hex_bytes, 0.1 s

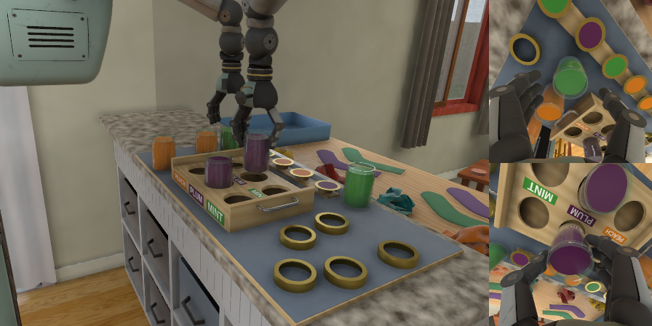R 40 254 881, 1 100 0, -90 1 44, 61, tips 0 -40 145, 23 31 146, 0 38 146, -23 31 147. L -33 266 1149, 1 100 -1, 92 -1 -39, 91, tips 0 55 145, 23 -53 147, 0 -54 147, -23 -53 147. Camera 399, 1 34 94, 100 -4 0

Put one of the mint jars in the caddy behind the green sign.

806805822800800800A328008008008008008008008008008008008008058048548008008004838007EB80080080080080080F80280080F800
